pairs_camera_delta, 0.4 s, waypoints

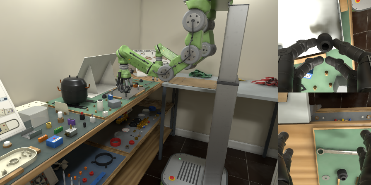R 170 -137 1712, -2 96 29, -42 26 -87, 126, tips 18 -74 147, 18 74 147, -18 74 147, -18 -74 147. L -98 -9 1274, 0 97 26, 77 17 -62, 24, tips 18 20 146, 18 -20 146, -18 -9 142, -18 9 142. Base. Camera 1248, 2 -96 -29

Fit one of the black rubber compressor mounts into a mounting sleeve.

R: position x=+0 y=+0 z=+0 rotation rx=+0.0 ry=+0.0 rz=+0.1 | L: position x=+0 y=+1 z=+2 rotation rx=+0.0 ry=-0.1 rz=+0.1 grip=-14 thumb thumb_x=+0 thumb_y=-9 thumb_z=-3 index index_x=+0 index_y=+13 index_z=-4 middle middle_x=+0 middle_y=+1 middle_z=+0 ring ring_x=+0 ring_y=+0 ring_z=-1 | base forward=+0 left=+0 turn_left=+0.0
